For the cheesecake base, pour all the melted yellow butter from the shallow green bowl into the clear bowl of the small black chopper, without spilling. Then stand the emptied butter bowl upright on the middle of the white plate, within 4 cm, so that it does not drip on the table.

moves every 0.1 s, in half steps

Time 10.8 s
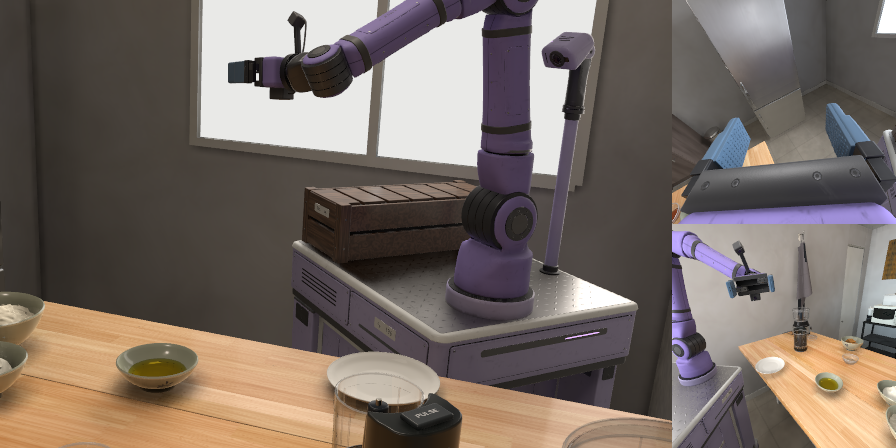C515 R460524616425512565566507575094e581474627

R500498503
R501506498497500498500
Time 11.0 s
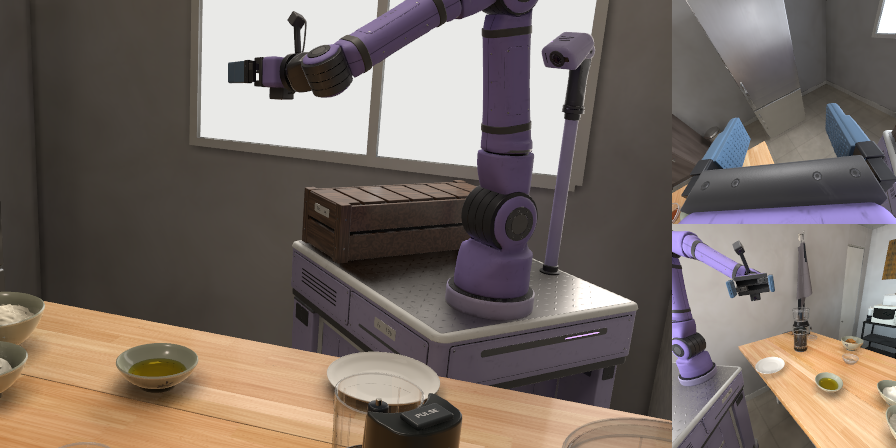C515 R460524616425512565566507575094e581474627

R499518492493498495500
R495538479487496494500
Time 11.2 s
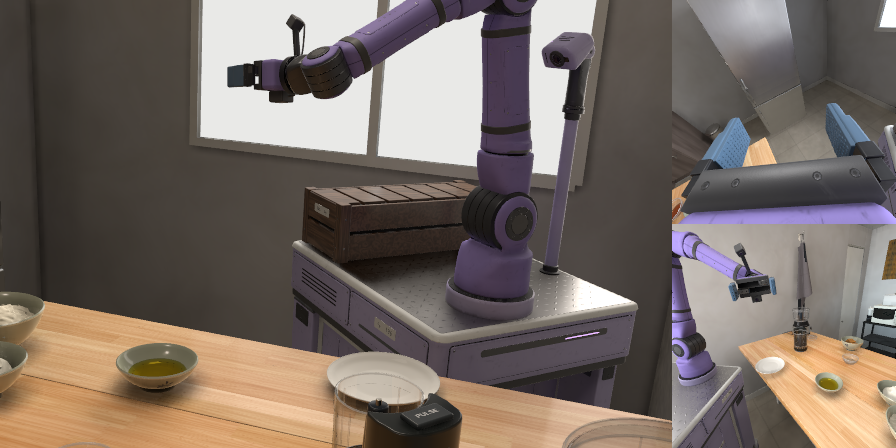C515 R460526615425515564565508575094e581474626

R494562464479496488500
R492580453473494483500
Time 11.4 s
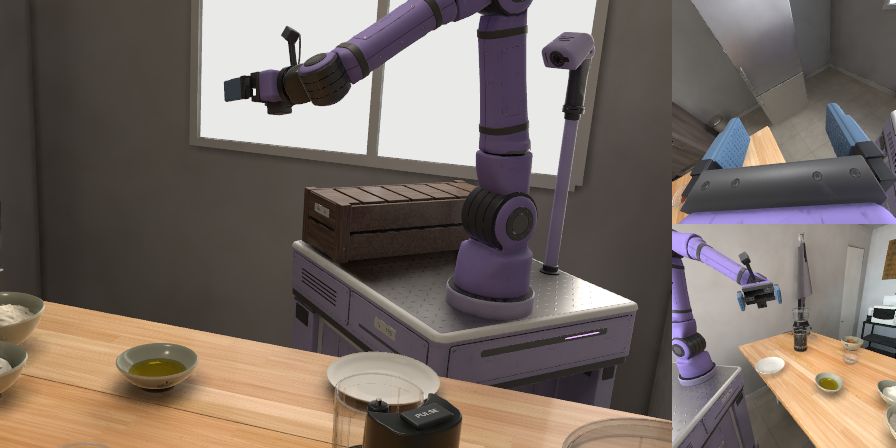C515 R459535609425526560564511576094e578474625

R491590447469492481500
R492594443467492481500
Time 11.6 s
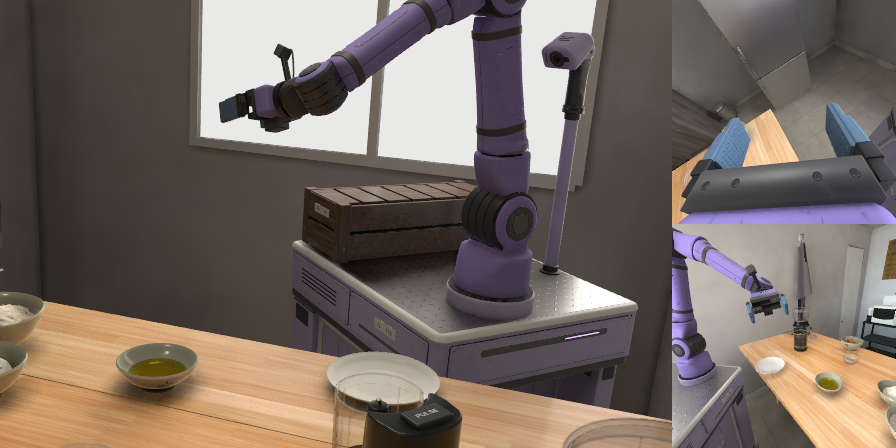C515 R458543605425535556563515576094e574475622

R492594438467492481487
R494594439468492480500
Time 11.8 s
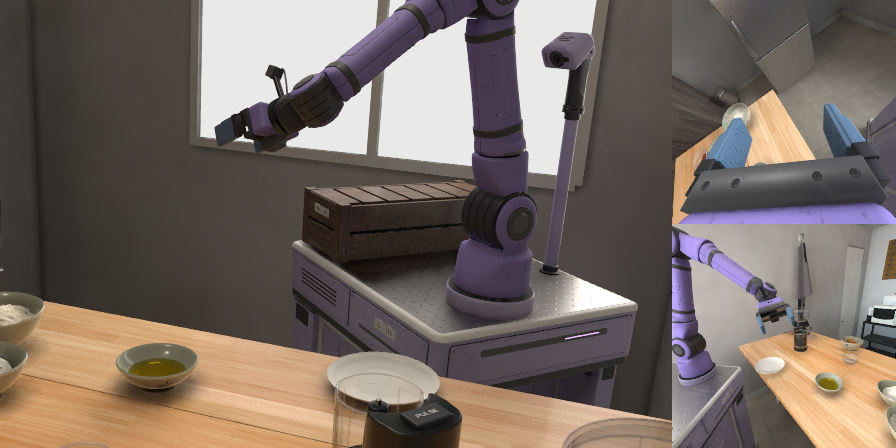C515 R457554597426547549562520575089e570476619

R493594441468492480474
R494594439467492481500e452514481
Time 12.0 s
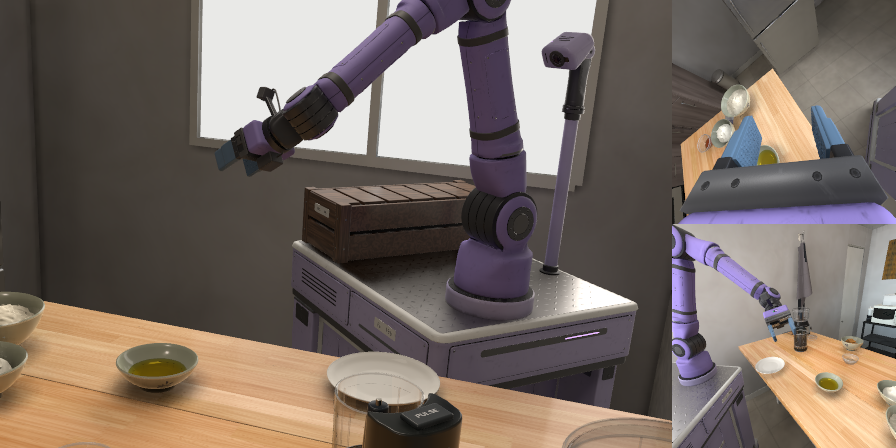C515 R456567589430560538562525574063e565478616

R494592439467492481480
R494590442468492480500
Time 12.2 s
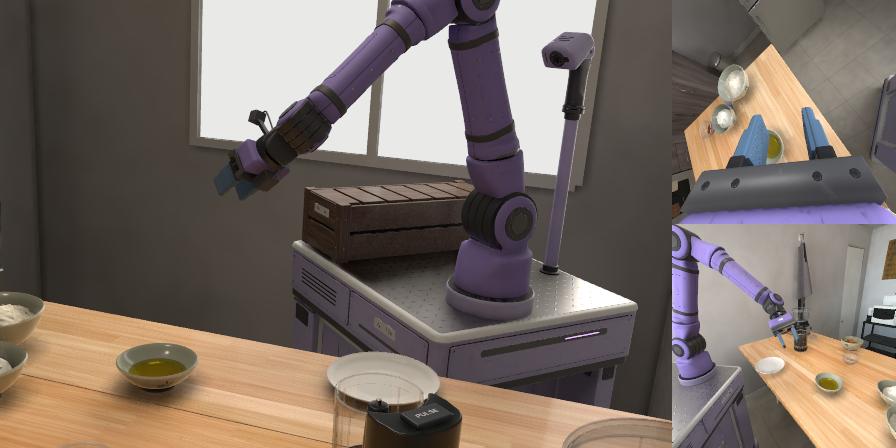C515 R455578582434569528562530572043e560479614

R495592438468492480491
R494592439467492481500
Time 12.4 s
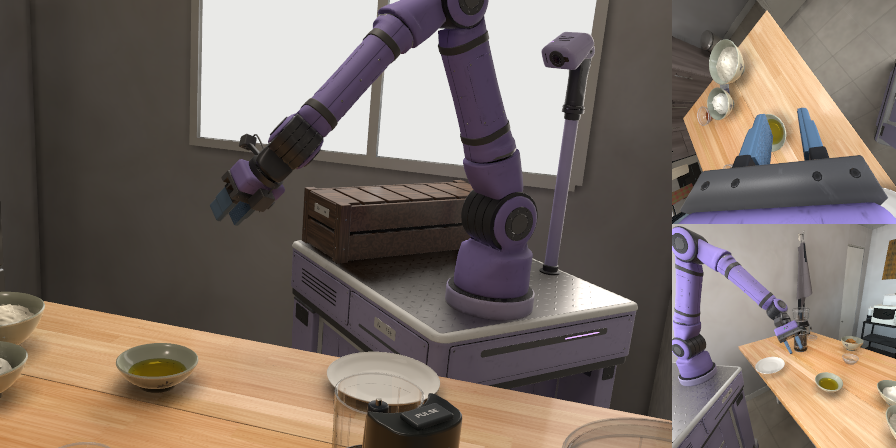C515 R454588574439577517562534570034e554482611

R493592441467492481500
R492590443467492481500e429534489
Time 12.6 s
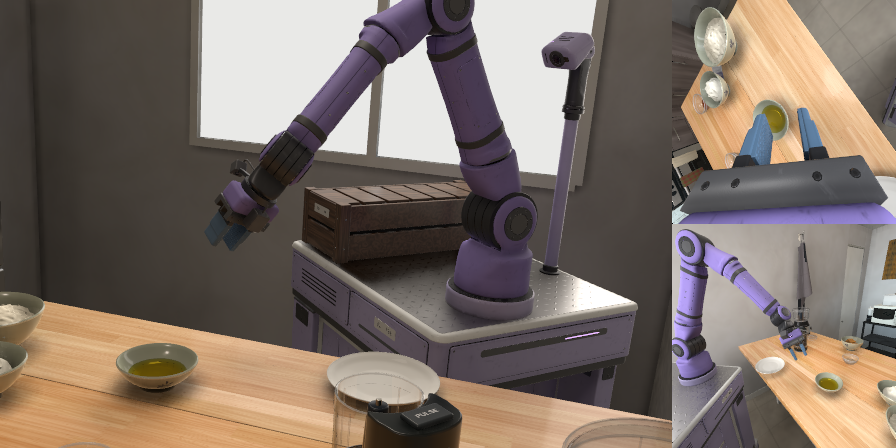C515 R454598568444583506563538567034e547485609

R492590443467492481500e423540495
R488588448467492481500
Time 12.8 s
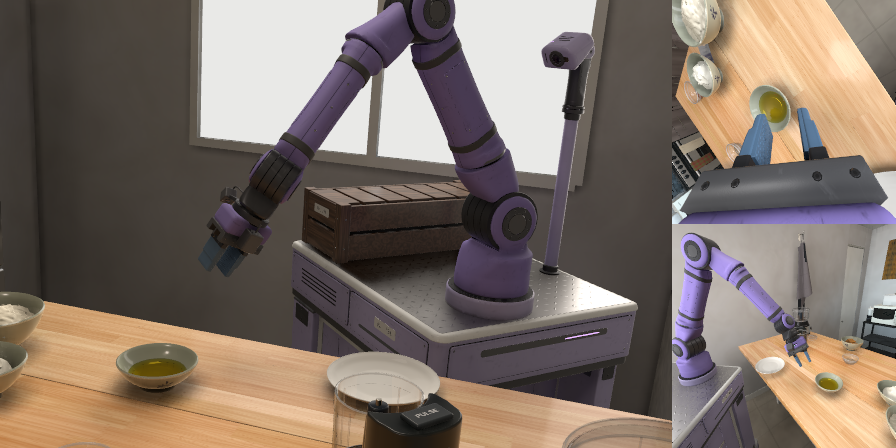C515 R452609561450586494564542564034e538490608

R487588449468492480500
R484584454469492481500
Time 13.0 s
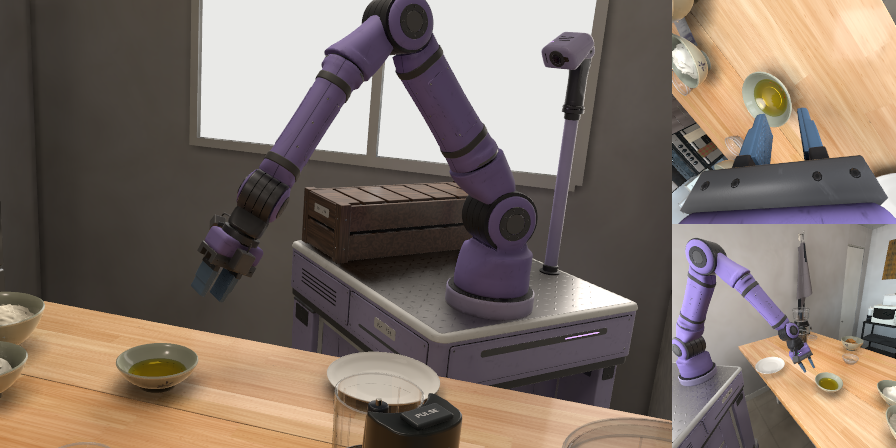C515 R451616556456588485566544562034e529495609

R482576460472494485500
R485560472478496489500
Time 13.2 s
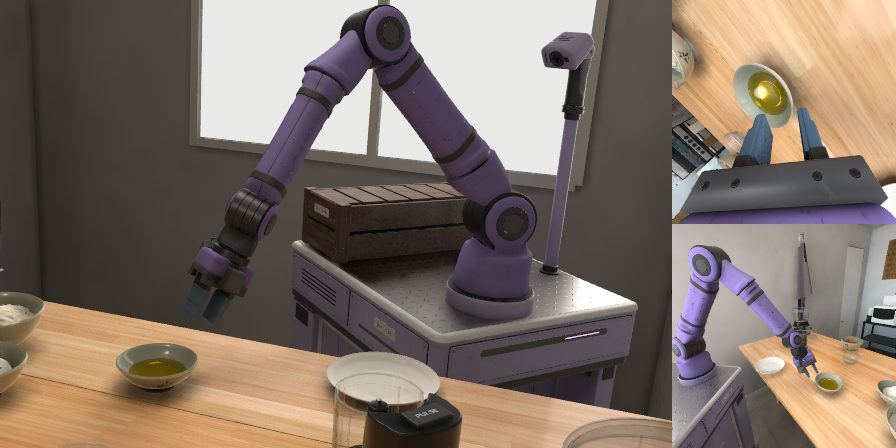C515 R449627551462589472568546557034e519502611

R489540485
R493520495498498499500
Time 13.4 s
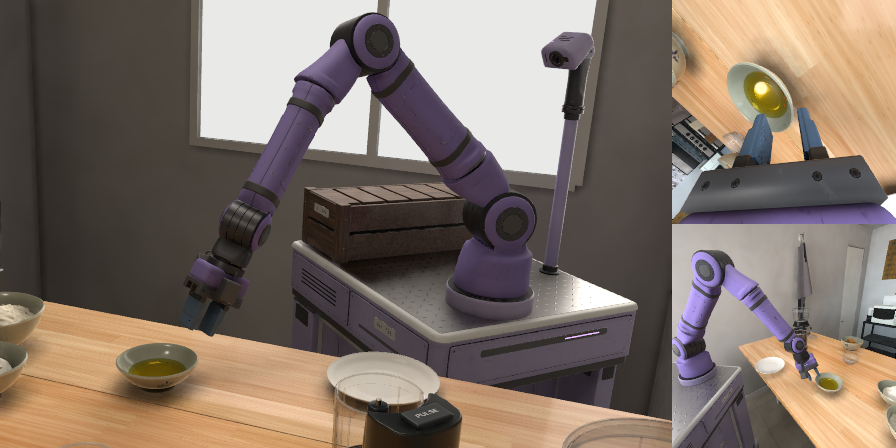C515 R448631549464588470568547557034e514506611

R498506499
hold
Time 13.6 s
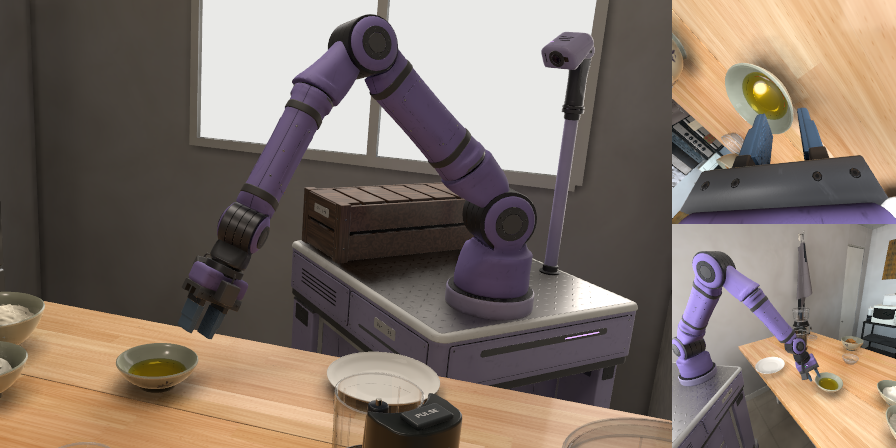C515 R447631549464588470567547557034e513507611

hold
R500496503
hold
R500498503
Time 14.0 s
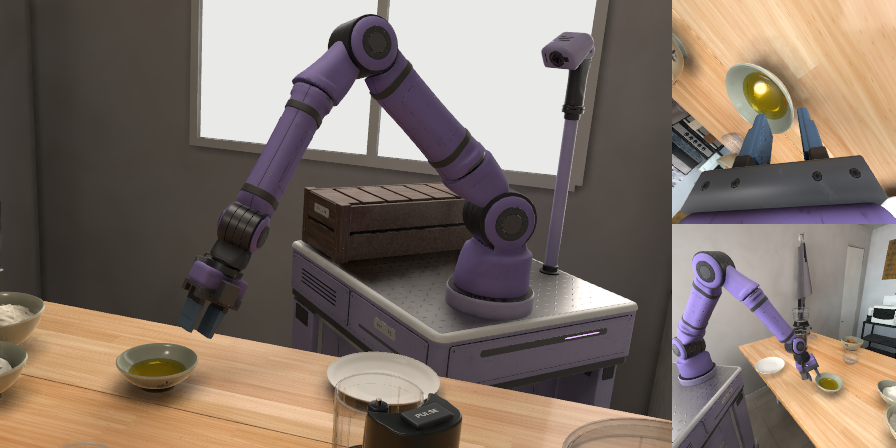C515 R447631549464588470567547557034e513507611

R502504501
R501512498498500499497
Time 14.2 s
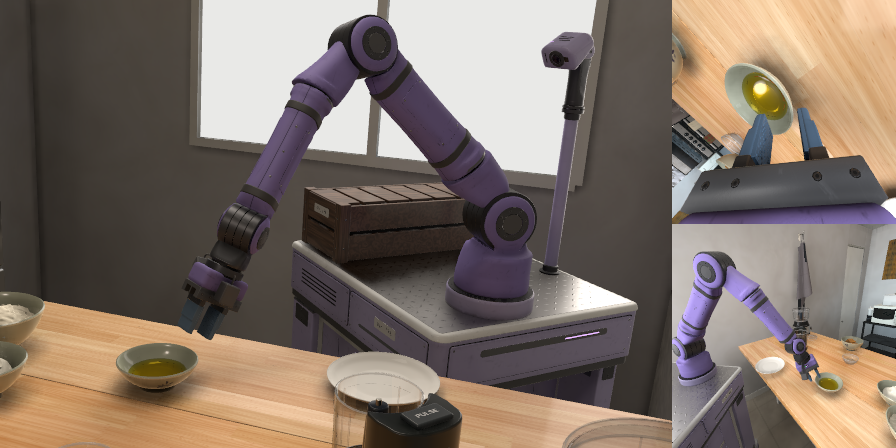C515 R447632549464588470567547557034e513507611

R501526496498500499497
R497538493500500500495
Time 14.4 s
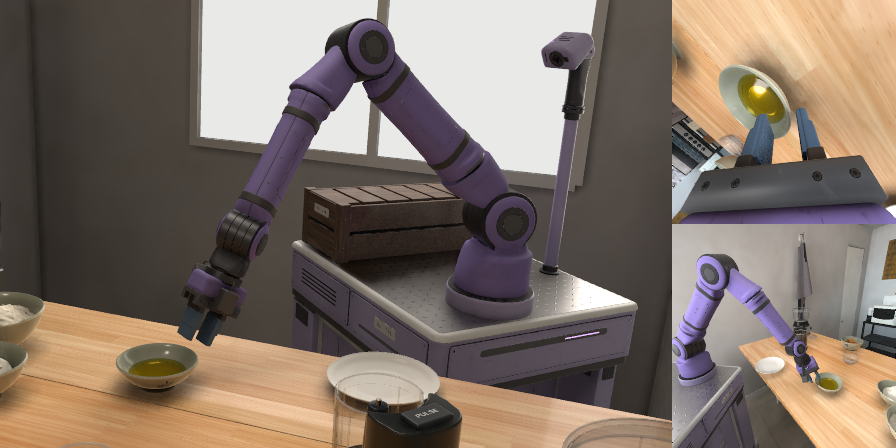C515 R447635548464588470568547557031e512509609

R493540490
R490534490
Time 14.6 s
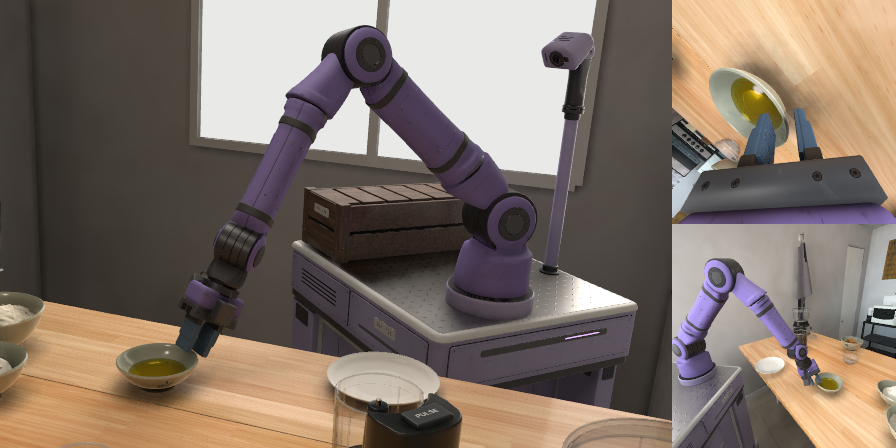C515 R446640547464589470568547557027e511512605

R492524494
R495512497
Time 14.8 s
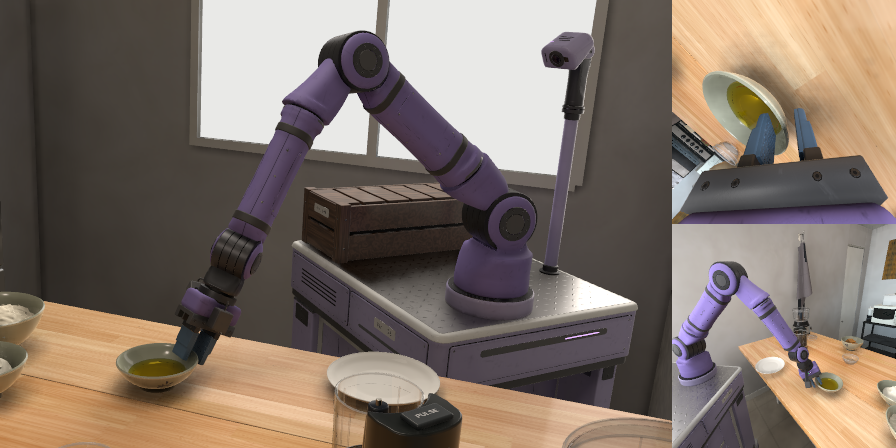C515 R445643546464588470568547557027e509514602

R497504500
hold
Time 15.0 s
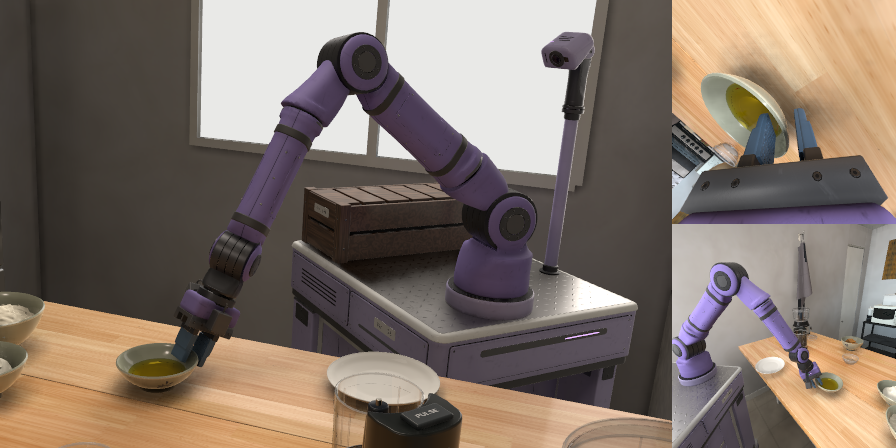C515 R445643546464588470568547557027e509515602

R502498501
R502498501500500500473
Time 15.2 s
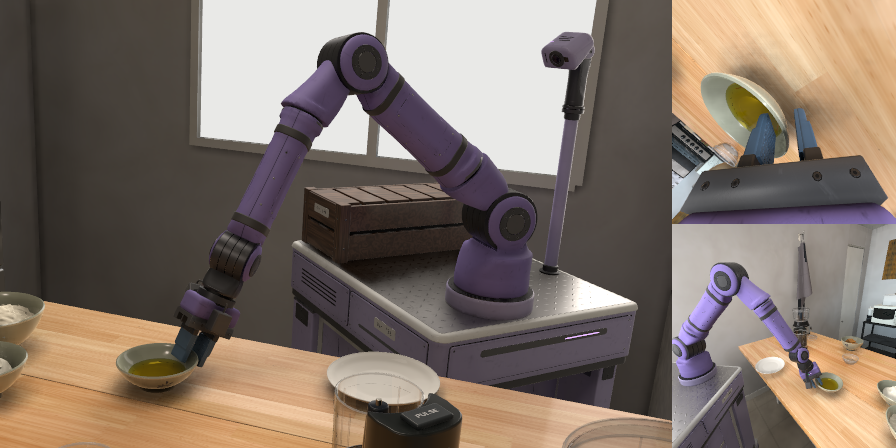C515 R445643545464588470568547557025e509515601

hold
hold
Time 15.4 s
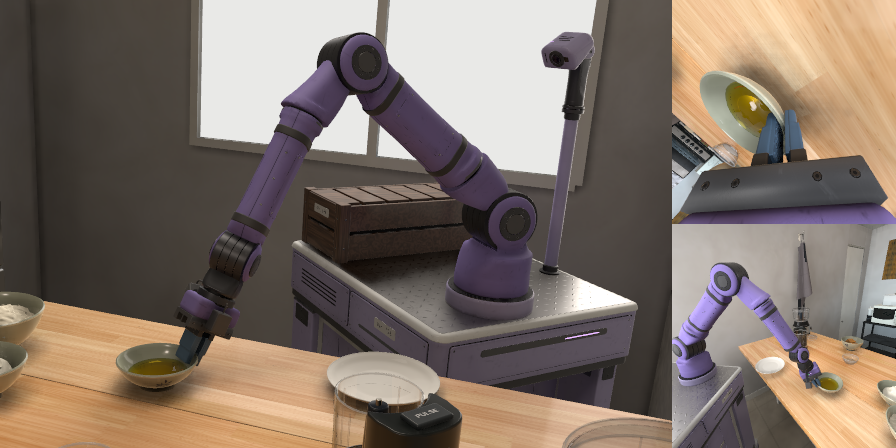C515 R445643545464588470568547557007e509515602

hold
hold
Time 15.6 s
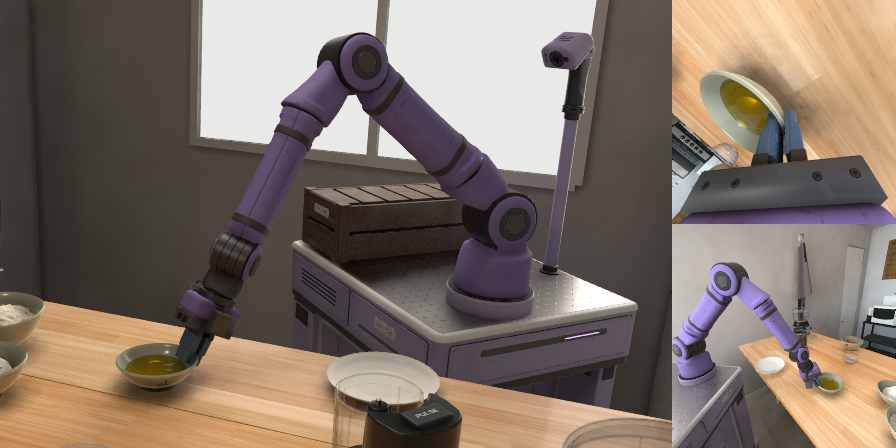C515 R445643545464589470568547557007e509515601

hold
hold
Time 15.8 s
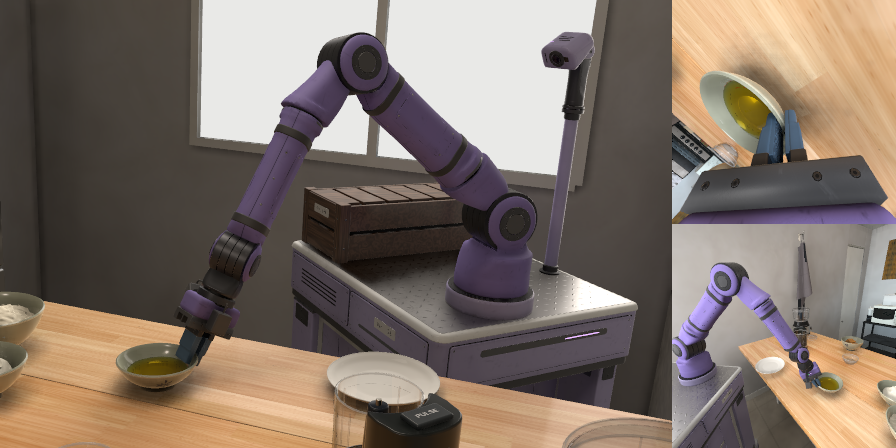C515 R445643545464589470568547557007e509515601

hold
R502496504
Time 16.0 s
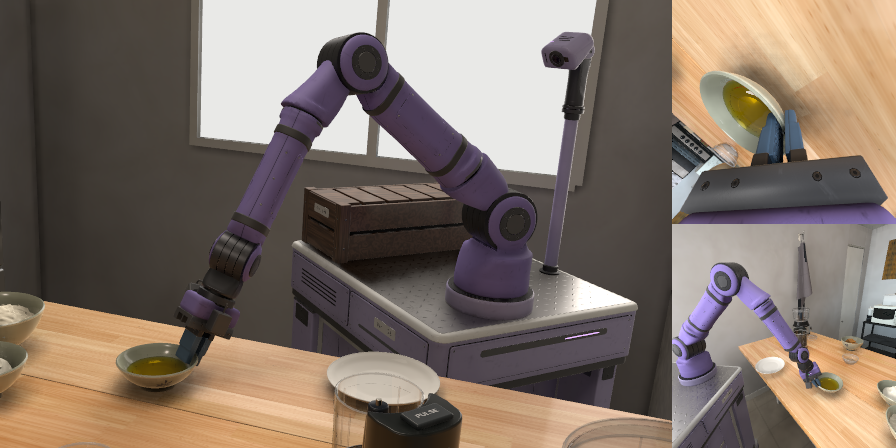C515 R445643545464589470568546557007e509515601

R504494505
hold
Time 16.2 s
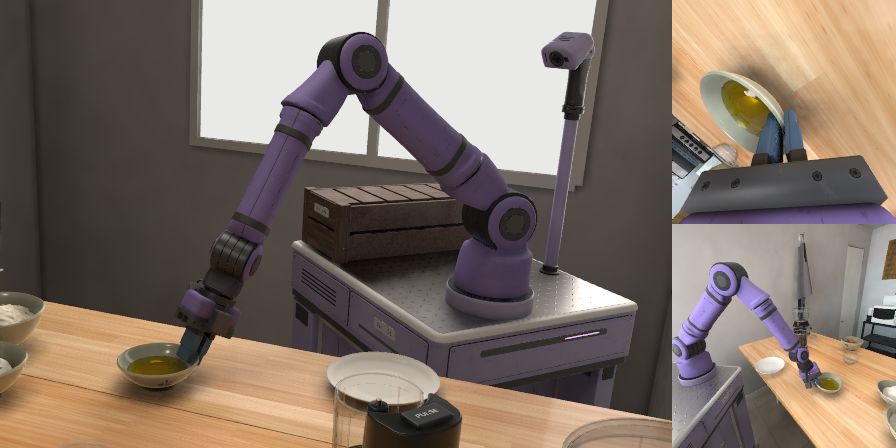C515 R445643546465589470568546557007e509515602

hold
R499496502
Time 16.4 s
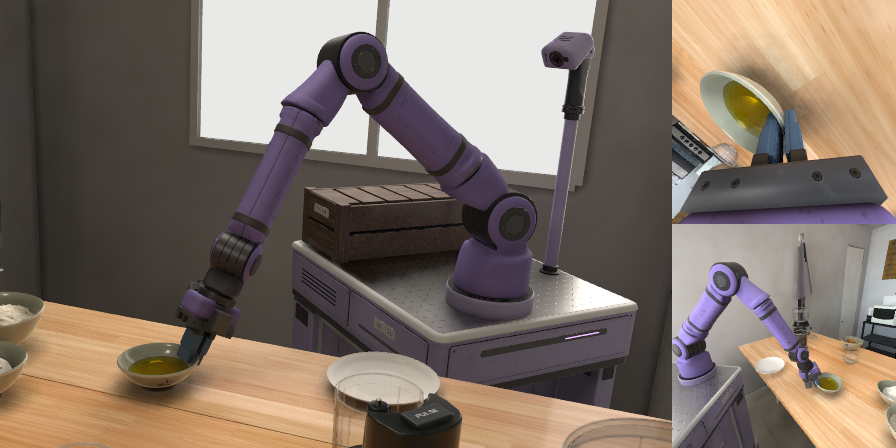C515 R445643546465589470568546557007e509515602

hold
hold
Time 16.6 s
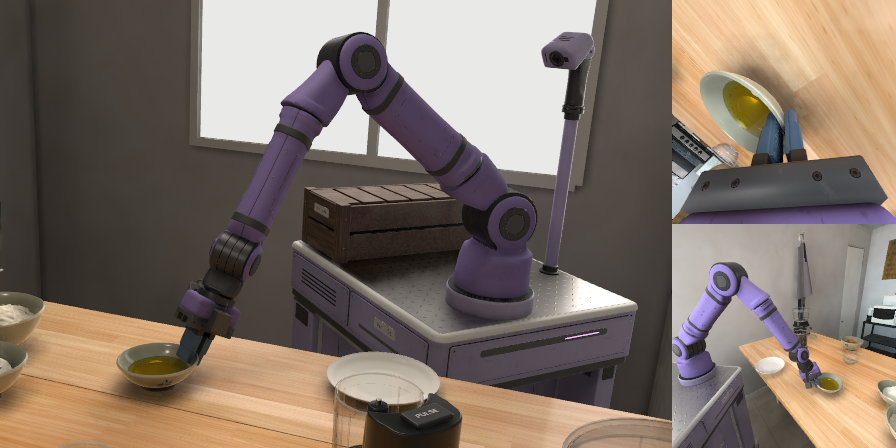C515 R445643546465589470568546557007e509515602

hold
hold
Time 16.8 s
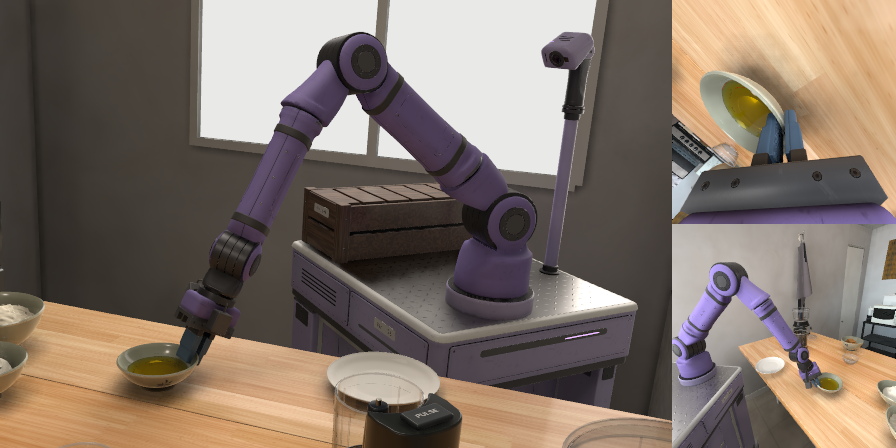C515 R445643546465589470568546557007e509515602

hold
hold
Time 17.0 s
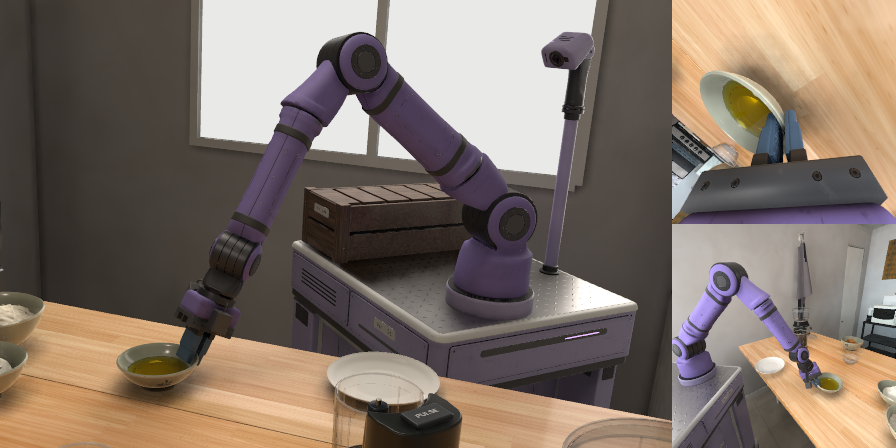C515 R445643546465589470568546557007e509515602

hold
hold
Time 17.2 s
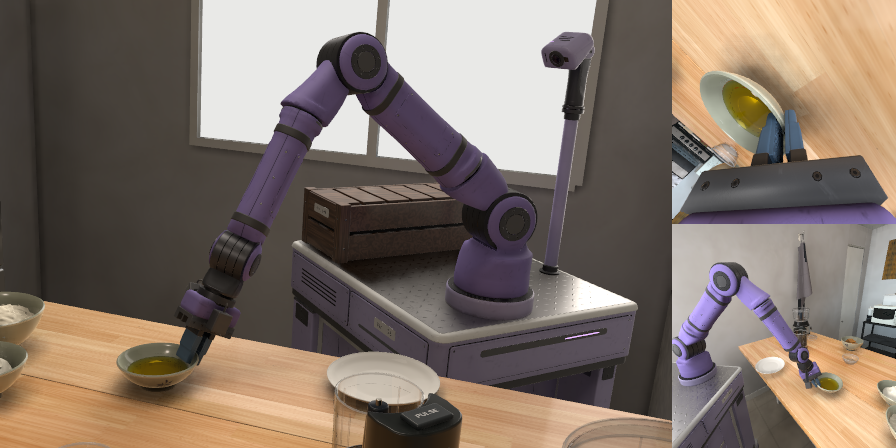C515 R445643546465589470568546557007e509515602

hold
R500488503
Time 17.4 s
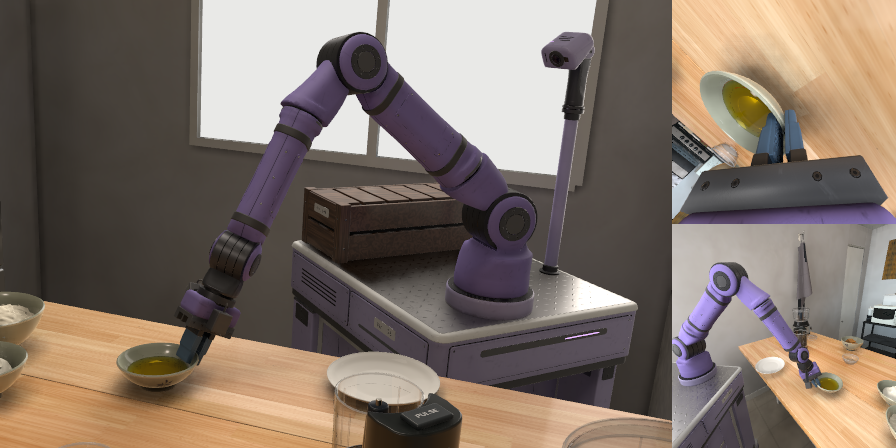C515 R445643546465589470568546557007e509515602

R502476501
R506460499
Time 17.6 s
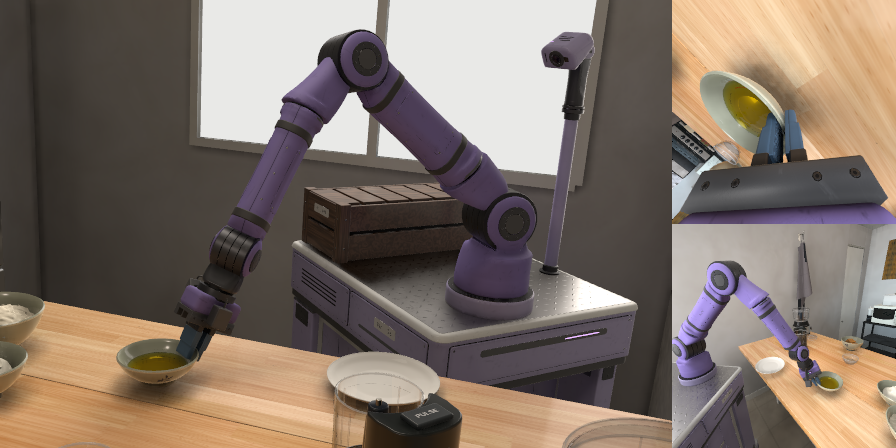C515 R445640546465589470568546557007e509514604

R511446495
R518430488499496502500
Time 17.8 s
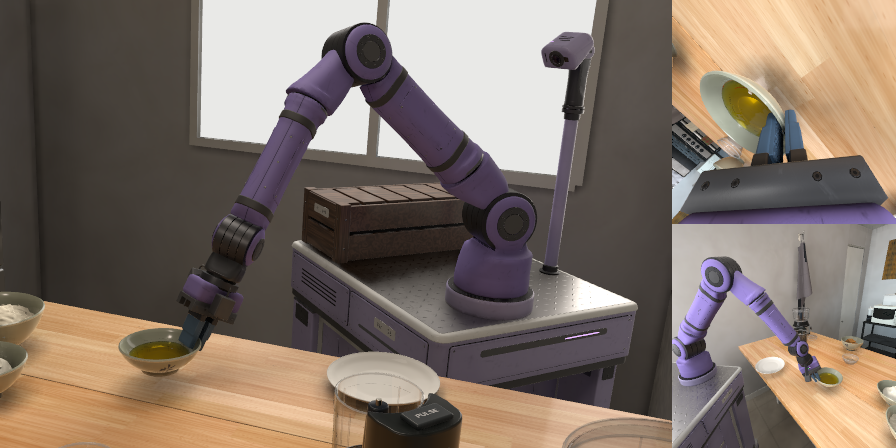C515 R446634545465589470568546557007e511511607

R527418480499490502500
R540414467499482502500
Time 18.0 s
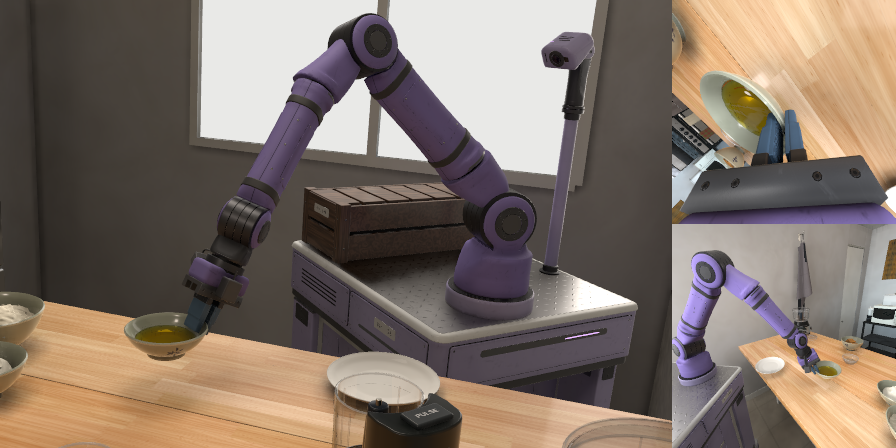C515 R450625542466589469564546561007e513507612

R553416457497476500500
R563424446497472500500e512482542
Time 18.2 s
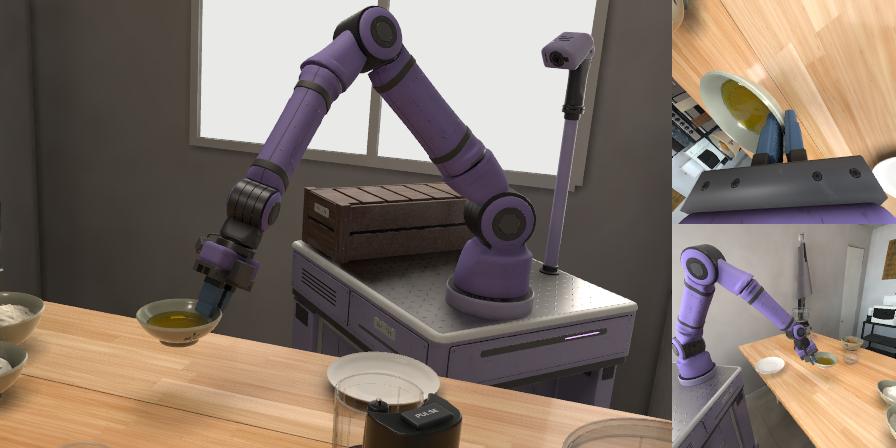C515 R456616536469589465558547567007e516504617

R569434441499470502500
R572444436499468502500
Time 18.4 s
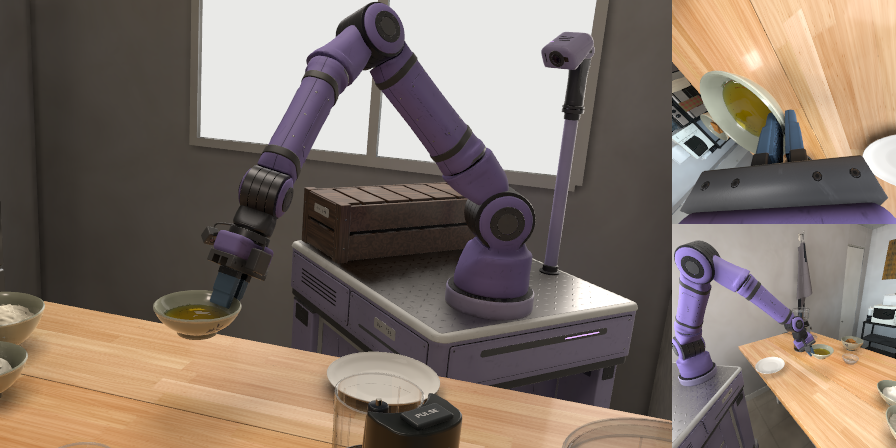C515 R462611531472588463552547572007e517502621

R576454431498468499500
R577462429498472499500
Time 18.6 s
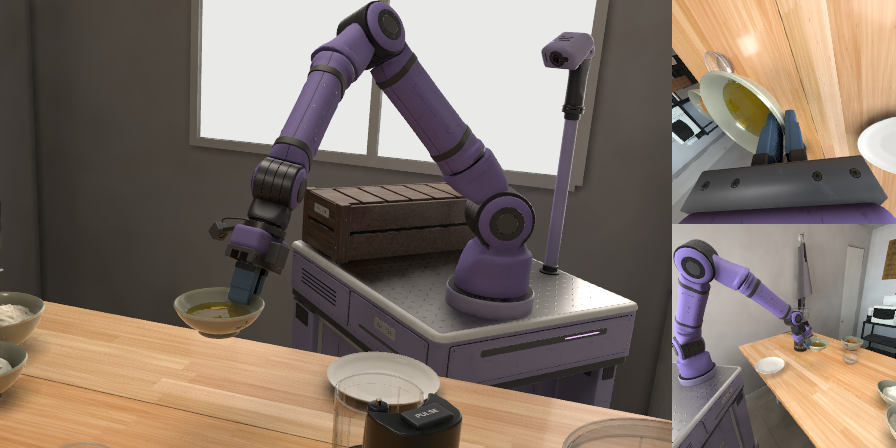C515 R470606523477589460543546578007e517502621

R578468428497476500500
R580472425499476504500
